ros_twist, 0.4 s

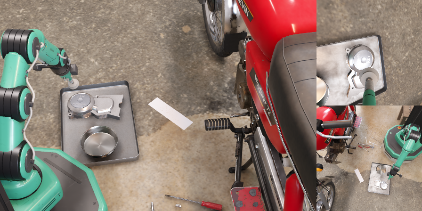R 553 284 193, 37 21 -91, 70 59 42, 40. Camera -318 -809 1577, 53 41 -75, 59 -80 -2

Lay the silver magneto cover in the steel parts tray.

twist: {linear: {x: -0.001, y: 0.000, z: 0.003}, angular: {x: 0.02, y: -0.01, z: 0.00}}
gripper: {position: 0.040}
